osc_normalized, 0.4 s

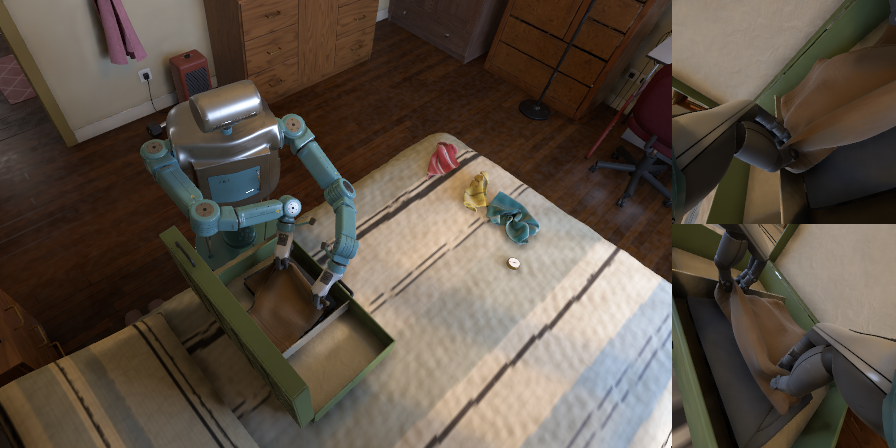R 542 78 106, 11 0 -99, 78 -62 9, 5, tips 12 31 125, 17 50 125, 4 52 125. L 720 141 106, 15 -6 -99, -52 84 -13, 4, tips 17 -36 123, 21 -55 125, 4 -55 124. Base. Camera 1327 -154 1409, -54 29 -79, 38 92 7

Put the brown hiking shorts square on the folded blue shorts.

[-0.007, 0.020, -0.015, 0.005, 0.003, -0.001, 1.00, 0.000, 0.000, 0.000, 0.000, 0.000, 0.000, 0.000, 0.000, 0.000, -0.007, 0.018, -0.020, 0.005, 0.003, -0.001, 1.00, 0.000, 0.000, 0.000, 0.000, 0.000, 0.000, 0.000, 0.000, 0.000, 0.000, 0.000, 0.000]
